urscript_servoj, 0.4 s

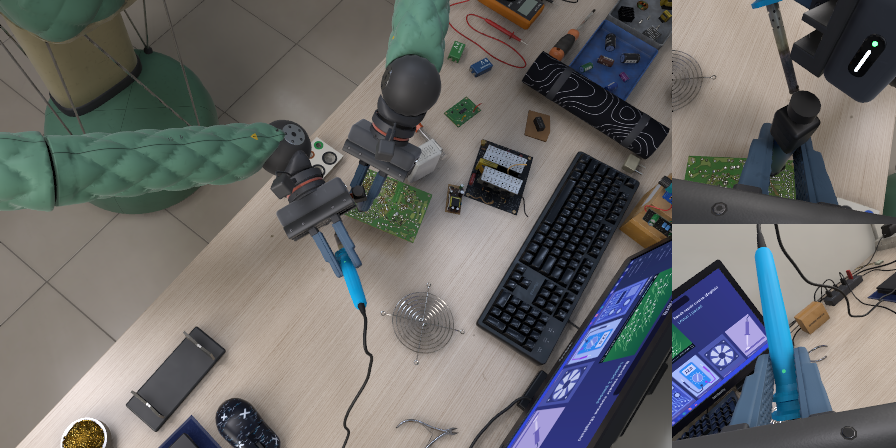R joints 110 28 -120 102 19 -81 -49, 961 -113 203, 95 -29 -14, -32 -89 -33, 19. L joints 104 33 -104 90 -63 50 -29, 888 3 154, 15 -57 -81, -97 -22 -3, 18. Torso joints 473. Base. Camera 1110 -375 1036, -23 33 -92, 72 69 7
servoj([1.9251, 0.4828, -2.0961, 1.7881, 0.3316, -1.4214, -0.8473]) # right
rq_move(210) # right
servoj([1.8168, 0.5808, -1.8195, 1.5778, -1.1070, 0.8663, -0.5050]) # left
rq_move(214) # left
set_torso([0.473])
set_base([0.000, 0.000, 0.0000])

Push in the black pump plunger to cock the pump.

servoj([1.8117, 0.4376, -2.0148, 1.7259, 0.4157, -1.4915, -0.6613]) # right
rq_move(254) # right
servoj([1.7464, 0.6949, -1.7801, 1.6718, -1.1121, 0.6299, -0.4467]) # left
rq_move(254) # left
set_torso([0.472])
set_base([0.000, 0.000, -0.0018])
